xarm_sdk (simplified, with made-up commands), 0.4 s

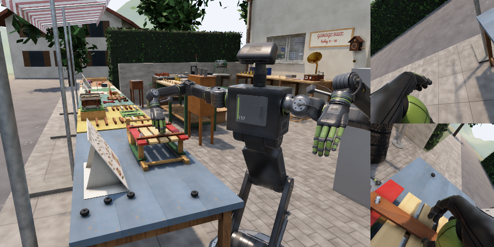R 269 -464 180, 1 1 -100, 50 86 2, 38, tips 15 20 123, 23 73 125, 6 73 124, -10 40 65, -21 39 59. L 382 383 312, 0 0 -100, -100 9 0, 96, tips 15 12 123, 21 -106 124, 4 -106 125, -13 -107 122, -28 -104 102. Base. Camera 1264 529 592, -75 -61 -25, -63 78 0
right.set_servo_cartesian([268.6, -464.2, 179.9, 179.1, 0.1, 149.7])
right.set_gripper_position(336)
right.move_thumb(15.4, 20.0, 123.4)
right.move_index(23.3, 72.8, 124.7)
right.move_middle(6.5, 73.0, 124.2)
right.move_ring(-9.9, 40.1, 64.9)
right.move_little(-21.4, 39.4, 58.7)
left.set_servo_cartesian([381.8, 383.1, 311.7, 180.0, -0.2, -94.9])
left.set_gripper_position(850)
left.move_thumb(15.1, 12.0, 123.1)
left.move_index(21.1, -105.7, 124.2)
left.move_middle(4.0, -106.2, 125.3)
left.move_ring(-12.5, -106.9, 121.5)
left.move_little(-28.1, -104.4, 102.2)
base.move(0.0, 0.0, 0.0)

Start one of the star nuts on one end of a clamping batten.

right.set_servo_cartesian([317.6, -439.9, 190.4, 179.2, 0.1, 140.9])
right.set_gripper_position(388)
right.move_thumb(15.2, 17.3, 124.0)
right.move_index(23.3, 76.4, 125.5)
right.move_middle(6.5, 76.6, 125.0)
right.move_ring(-9.9, 40.0, 66.3)
right.move_little(-21.5, 39.4, 60.1)
left.set_servo_cartesian([381.5, 383.6, 311.6, 180.0, -0.2, -94.9])
base.move(0.0, -0.1, 0.0)
